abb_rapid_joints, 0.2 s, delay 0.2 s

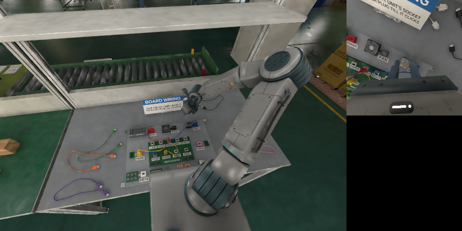R joints 52 48 54 124 110 -31 22, 512 -37 124, 20 11 -97, 50 -87 1, 26. Torso joints 598. Base. Camera -3 137 802, 60 -10 -79, -16 -99 0
MoveAbsJ [52.2,48.0,54.4,123.9,109.6,-30.5,21.7], vmax, fine, tool0;
g_MoveTo 26.5;
Set_torso [597.6];
Set_base [0.0,0.0,0.0];

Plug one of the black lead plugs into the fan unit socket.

MoveAbsJ [67.5,57.0,58.5,117.9,110.5,-25.2,-0.3], vmax, fine, tool0;
